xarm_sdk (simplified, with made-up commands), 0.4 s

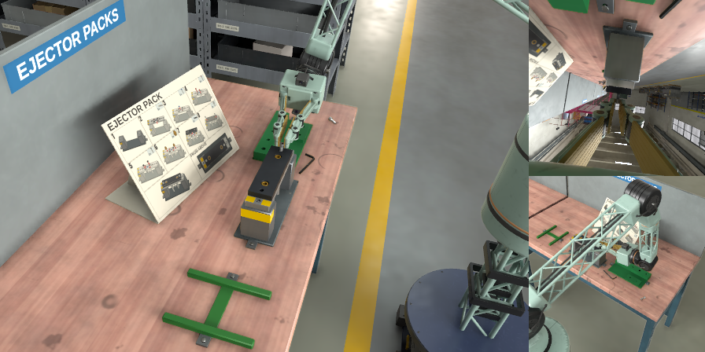R 212 -736 161, 99 0 -15, 0 100 0, 11. Camera 1184 -546 821, -76 -18 -63, -28 96 6
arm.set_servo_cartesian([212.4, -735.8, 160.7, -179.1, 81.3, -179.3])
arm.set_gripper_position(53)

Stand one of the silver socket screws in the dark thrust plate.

arm.set_servo_cartesian([212.5, -735.9, 153.8, -178.8, 81.1, -179.0])
arm.set_gripper_position(0)
